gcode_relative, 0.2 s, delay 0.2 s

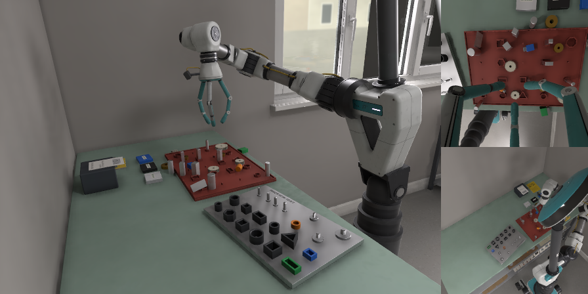R 520 -278 1026, -2 7 -100, -45 -89 -5, 42, tips 0 -27 200, 24 14 199, -24 14 199. Base. Camera 806 703 1301, -28 -90 -34, -95 31 -5

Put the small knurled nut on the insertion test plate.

G91 G1 X0.2 Y-2.4 Z-0.3 A-0.3 B0.1 C0.0 S42.0
